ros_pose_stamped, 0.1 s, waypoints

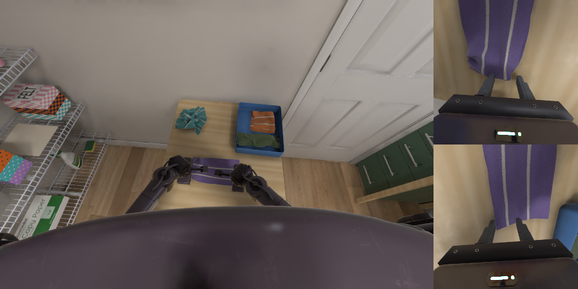R 366 -107 790, 21 -3 -98, 97 -14 21, 45. L 407 118 791, 21 -3 -98, -97 13 -21, 48. Base. Camera 120 -3 1589, 49 -2 -87, -4 -100 0
right_pose: {position: {x: 0.3662, y: -0.1070, z: 0.7902}, orientation: {x: 0.753, y: 0.649, z: 0.068, w: 0.082}}
right_gripper: {position: 0.0451}
left_pose: {position: {x: 0.4073, y: 0.1177, z: 0.7915}, orientation: {x: -0.654, y: 0.750, z: -0.080, w: 0.067}}
left_gripper: {position: 0.0477}
base: {forward: 0.0000, left: 0.0000, turn_left: 0.000}

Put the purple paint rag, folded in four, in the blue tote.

right_pose: {position: {x: 0.3664, y: -0.1067, z: 0.7976}, orientation: {x: 0.750, y: 0.653, z: 0.069, w: 0.083}}
right_gripper: {position: 0.0841}
left_pose: {position: {x: 0.4069, y: 0.1186, z: 0.7979}, orientation: {x: -0.653, y: 0.750, z: -0.080, w: 0.068}}
base: {forward: 0.0001, left: -0.0001, turn_left: 0.000}
